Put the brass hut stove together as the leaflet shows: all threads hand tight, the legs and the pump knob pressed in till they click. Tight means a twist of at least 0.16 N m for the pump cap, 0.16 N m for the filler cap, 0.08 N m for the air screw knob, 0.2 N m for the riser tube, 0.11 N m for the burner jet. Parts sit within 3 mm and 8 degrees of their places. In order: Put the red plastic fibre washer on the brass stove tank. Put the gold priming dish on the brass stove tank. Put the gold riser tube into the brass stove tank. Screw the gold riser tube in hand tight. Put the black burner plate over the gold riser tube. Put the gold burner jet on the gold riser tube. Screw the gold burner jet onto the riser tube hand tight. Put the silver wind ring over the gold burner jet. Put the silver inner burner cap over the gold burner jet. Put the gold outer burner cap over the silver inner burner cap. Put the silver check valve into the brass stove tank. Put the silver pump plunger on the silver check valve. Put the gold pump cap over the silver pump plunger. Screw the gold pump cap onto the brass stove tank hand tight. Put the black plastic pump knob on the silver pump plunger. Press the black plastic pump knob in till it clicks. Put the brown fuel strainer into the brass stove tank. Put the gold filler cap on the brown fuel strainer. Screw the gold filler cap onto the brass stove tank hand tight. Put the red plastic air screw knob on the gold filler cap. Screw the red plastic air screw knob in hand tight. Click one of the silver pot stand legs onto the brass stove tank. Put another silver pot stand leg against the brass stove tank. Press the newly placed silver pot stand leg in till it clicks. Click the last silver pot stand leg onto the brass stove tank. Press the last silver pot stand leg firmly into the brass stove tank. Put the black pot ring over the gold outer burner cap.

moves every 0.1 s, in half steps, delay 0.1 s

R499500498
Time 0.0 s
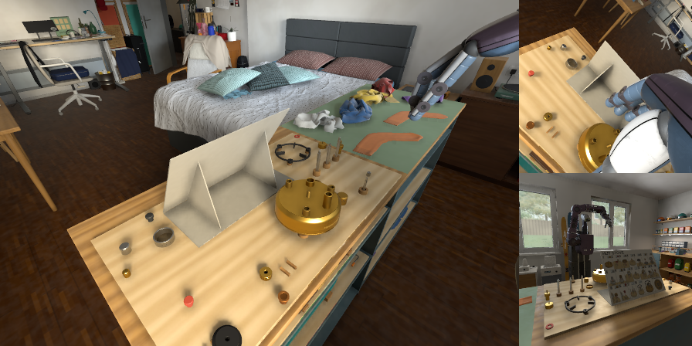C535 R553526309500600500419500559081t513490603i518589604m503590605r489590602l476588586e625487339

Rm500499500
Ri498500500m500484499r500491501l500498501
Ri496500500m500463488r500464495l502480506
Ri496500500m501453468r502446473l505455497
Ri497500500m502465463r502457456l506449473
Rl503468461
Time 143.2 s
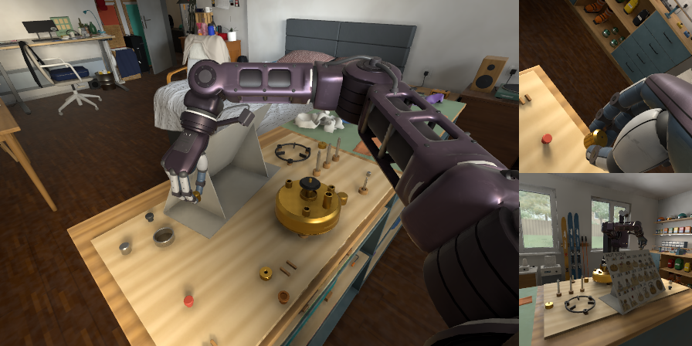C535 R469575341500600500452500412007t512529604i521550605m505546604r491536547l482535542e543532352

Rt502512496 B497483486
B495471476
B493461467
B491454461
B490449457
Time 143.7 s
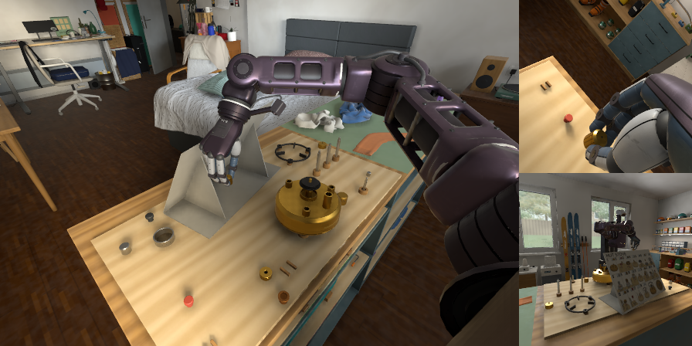C535 R487575357500600500445500417007t513529604i521550605m505546604r491536547l482535542e558532361

Ri498491497m500496499 B490448456
B490449457
B491454461
B493461467
B495471475
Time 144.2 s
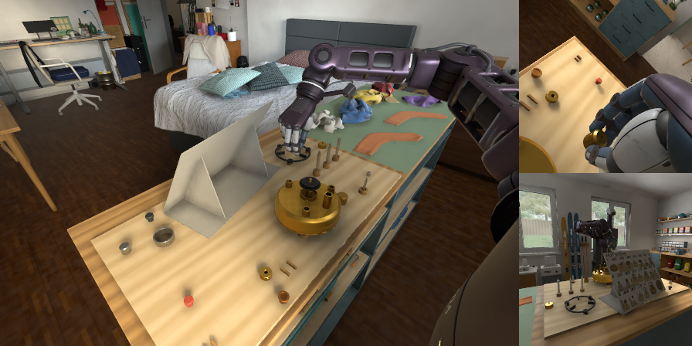C535 R526575385500600500433500426007t513528604i520550605m505546605r491536547l482535542e596532377

B497482484
hold
hold
hold
hold
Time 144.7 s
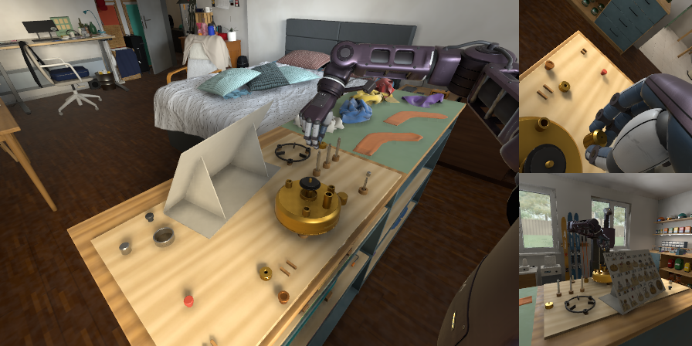C535 R534575390500600500430500429007t513528604i520550605m505546605r491536547l482535542e609532381

hold
R506500500
hold
hold
hold
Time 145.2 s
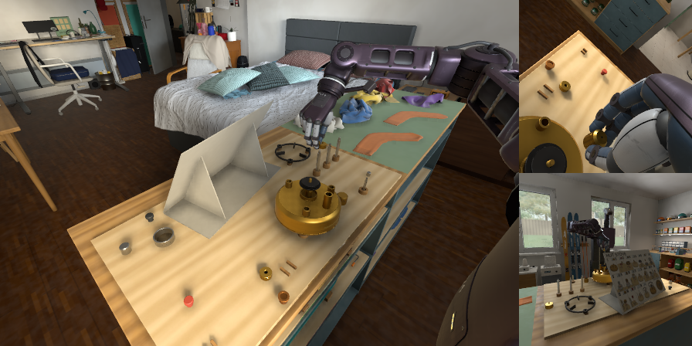C535 R535575390500600500430500429007t513528604i520550605m505546605r491536547l482535542e609532381

hold
hold
R500506497e500508500
R500520497e500522500
R500536497e500538500
R500546497e503548500
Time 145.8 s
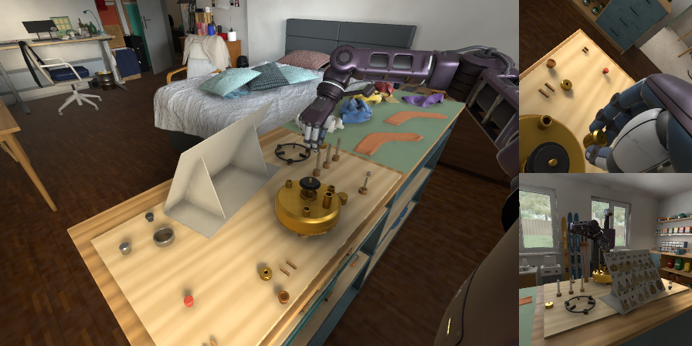C535 R535579390500600500430500429007t513528604i520550605m505546605r491536547l482535542e609534381

R500550497e501548501
R500546497e500542500
R499538499e500540500
R497524497e501534499
hold
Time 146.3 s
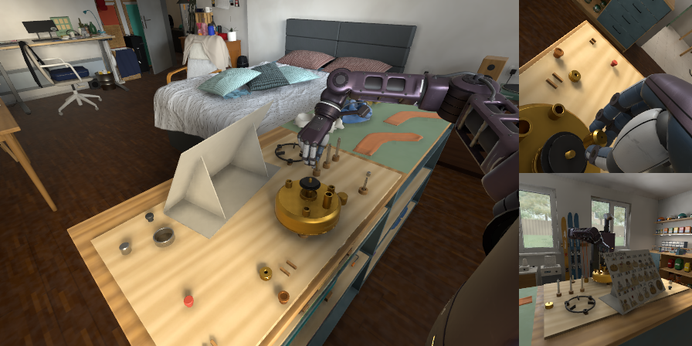C535 R535590390500600500430500429007t513528604i520550605m505546605r491536547l482535542e609546381

hold
hold
hold
hold
R500502497500510500500
R500506497500522500500
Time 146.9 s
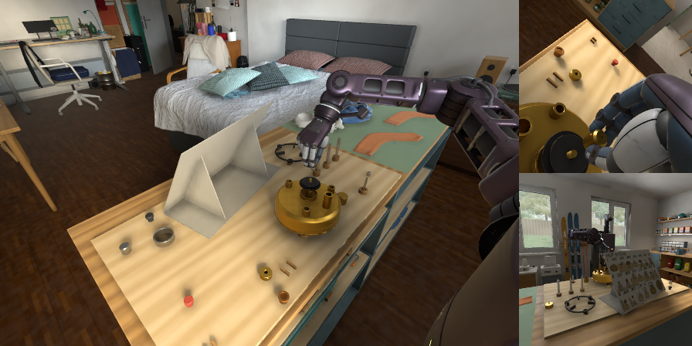C535 R535591390500600500430500429007t513528604i520550605m505546605r491536547l482535542e609548381

R499514496500534500500
R499522496500538500500
R497528497500526500500
R499528499
R500518497
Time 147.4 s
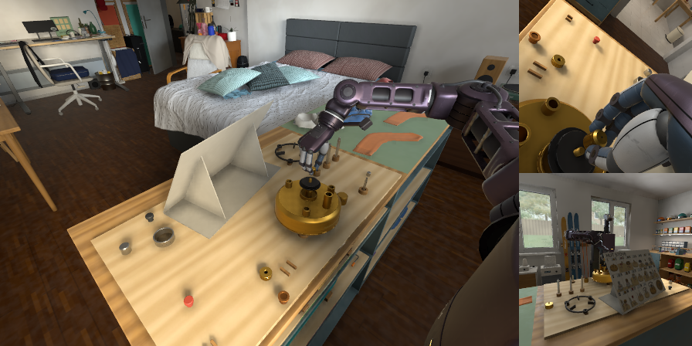C535 R535596390500600500414500449007t513528604i520550605m505546605r491536547l482535542e614550380

R500506497
hold
hold
R499500499501500501500
R497502500500500503500
R499504501501500504500
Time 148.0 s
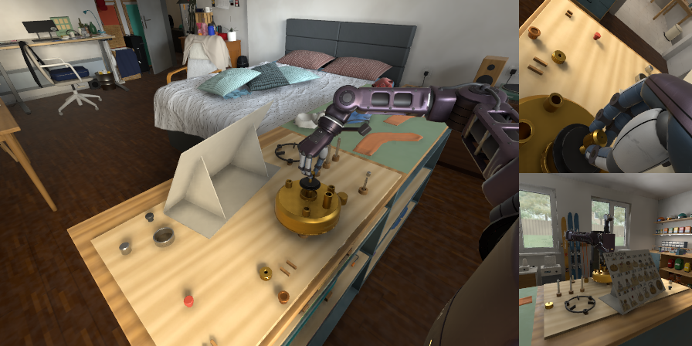C535 R535598390500600500414500449007t513528604i520550605m505546605r491536547l482535542e615551380

R499506501501500504500
R500512500
R500514497
R500510497
hold
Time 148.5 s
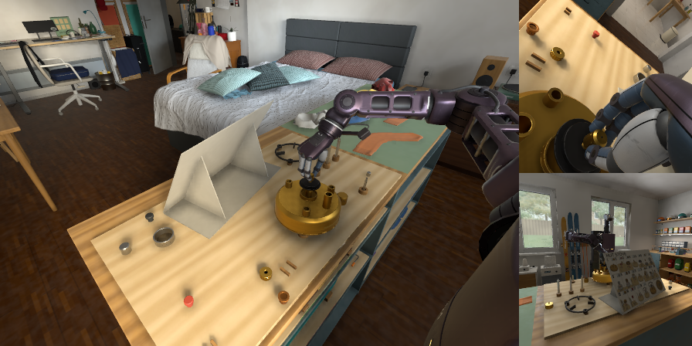C535 R534601390497600500414498449007t513528604i520550605m505546605r491536547l482535542e615552380

Rt503512496
hold
Rt502509498i498493498m500497499
Rt500503499i499498499m500499499
Rt500499500i500501500m500501500
Rt500497500i500503500m500503500
Rt500495500i500505500m500505500
Rt500494500i500506500m500511500r500500501l500499503
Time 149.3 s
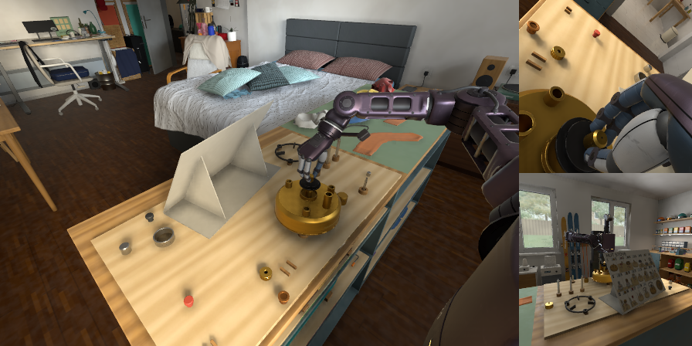C535 R534601391497600500414498449012t513526604i520552605m505548605r491536547l482535542e615553380

Rt500497500i500504500m500511500r500498505
Rm500506500r500499504l501498505
Rm500501500r501498504l500499502
R500498497500500497500m500498500r500499503l500500501
R501498496500500494500l500500501
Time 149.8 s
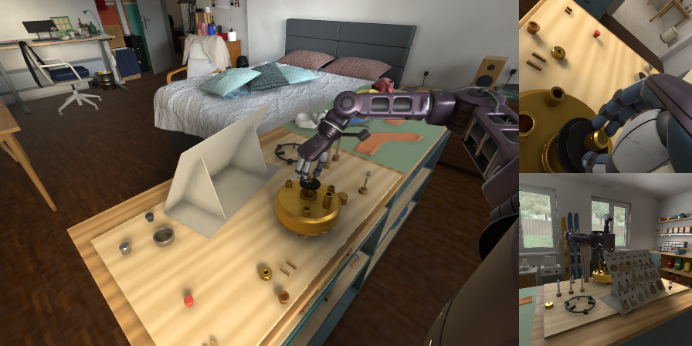C535 R535601390497600500414498449023t513522604i520557605m505558605r492534552l482533547e615553380

R500498494r500500502
R499498496500500497500
Rr500500501l500500501
Rr500500501l500500501
Rt500504500i500496500m500496500l501500502
hold
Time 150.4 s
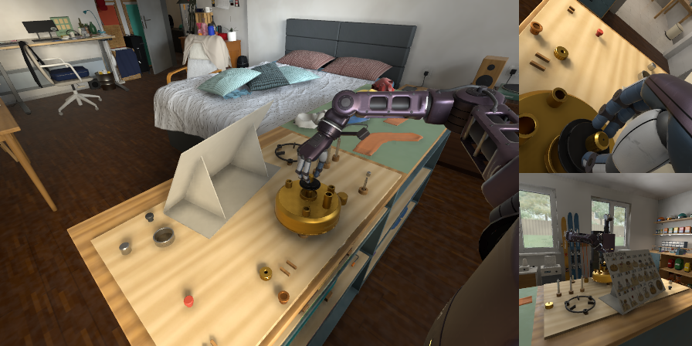C535 R535601390500600500414500449022t513522604i520557605m505556605r492533555l482533548e614552380

Ri500496500m500496500
Rt500503500i500496500m500496500
Ri500496500m500496500
Rt500503500i500496500m500496500
Rt500501500i499500500m500499500
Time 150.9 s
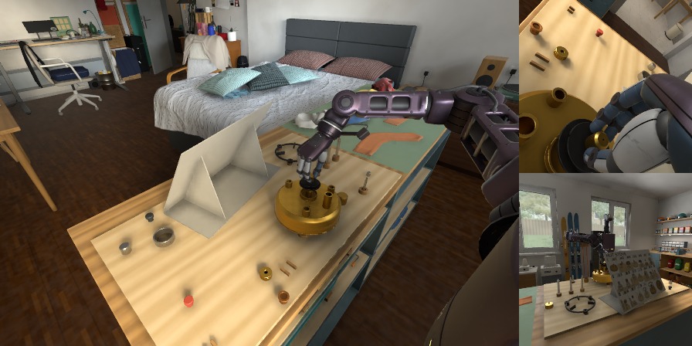C535 R535601390500600500414500449012t513526604i520551605m505551605r492533555l482533550e614552380

Rt500506498i499498499m500497498r500500499l500500499
Rt501512496i499495498m500495497r500500497l500500498
Rt501514496i499494498m500494497
R500500497500504500500t501513496i499493498m499493497l500500498
R499498499500522500500r500500498l500500498
R499498499500546500500t500510497i499495499m500494498r500500498e527490490
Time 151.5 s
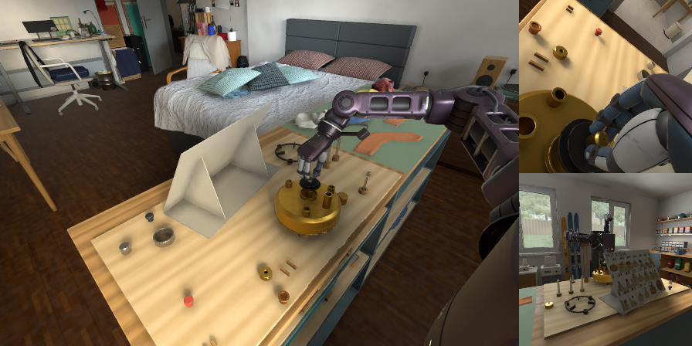C535 R535601390500600500413500451008t513528604i520549605m505550605r492533553l482533547e614552380

R499500499500570500500t500508498i499496499m500496499r500500498l501501498
R499500499500586500500t500509497m500496498r500500498
R500500497501592501500t501511496i499495498m500495498r500500498l500500498
R499500499500594500500t502512496i499494498m500494498r500500498l500500498
R497500497499594501500t502512496m500493497r500501498
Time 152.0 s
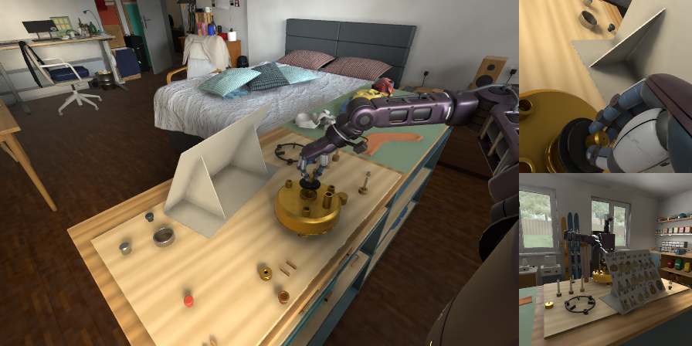C535 R535601390501600500402500520008t512529604i520549605m505550605r492533549l482534545e622550377

R497500497500600500500l500501499
R497498497500602500500
R497498500501594501500t503512496r499501499
R497498500501572501500e446476512
R499498499500538500500
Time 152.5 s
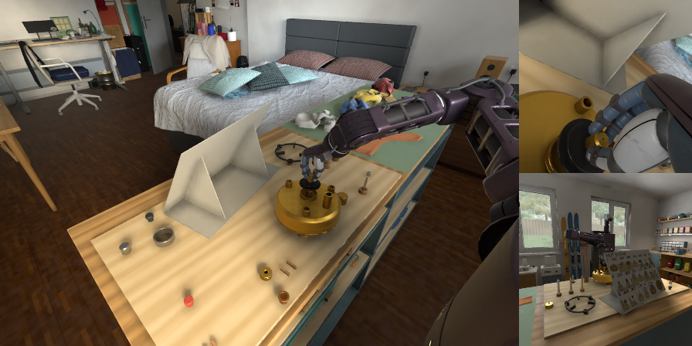C535 R535601390500600500450500587007t512528604i520548605m505549605r492535548l482535543e615547379

hold
hold
Rt503511496i498496498m500495497r500501500
Rt501505499i499498499m500498499
Rt500499500i500501500m500501500r500499500
Rt500497500i501503500m500503500r500499500
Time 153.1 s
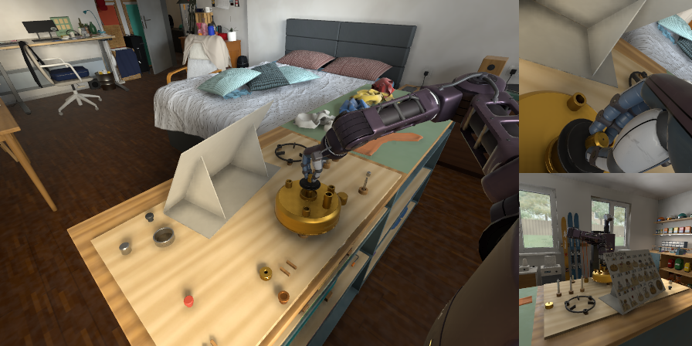C535 R535601390500600500459500591009t512528604i520549605m505549605r491535547l482535543e611545380

Rt500496500i501505500m500505500
R499500499t501495500i500507500m500507500r500500503l500500501
Rm500505500l501498503
Rt501499500i499503500r500501504l500498504
Rr500500504l500499502
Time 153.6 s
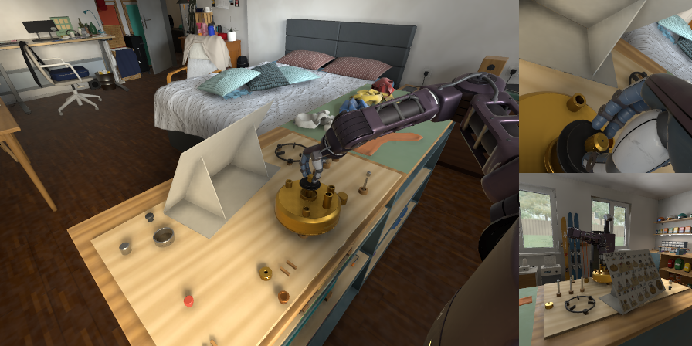C535 R534601390500600500459500591022t513522604i520556605m505557605r491534550l482534545e611545380

R500500497501482499500r500499504l500500501
R500498497501456499500l500500501
R500498497500428500500r500500502
R501500499500404500500l500500501
R501500499500398500500r500500501l501500501e545516486
